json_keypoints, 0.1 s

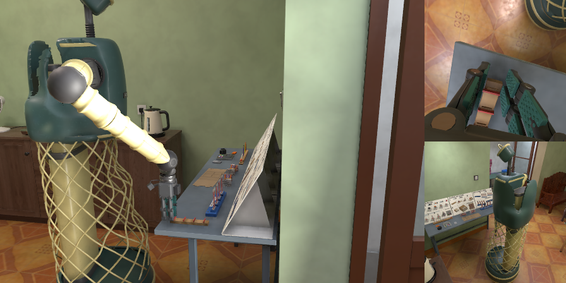R 483 -466 35, -1 0 -100, 17 99 0, 29. Base. Camera 745 -1822 675, -5 97 -24, 100 5 -2
{"arm": {"points": [484.5, -467.0, 155.2, 479.2, -490.7, 35.1, 487.3, -442.1, 35.3]}, "base": [0.0, 0.0, 0.000]}

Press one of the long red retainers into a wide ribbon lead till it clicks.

{"arm": {"points": [485.1, -466.2, 154.8, 480.4, -485.4, 34.8, 487.1, -445.7, 34.9]}}
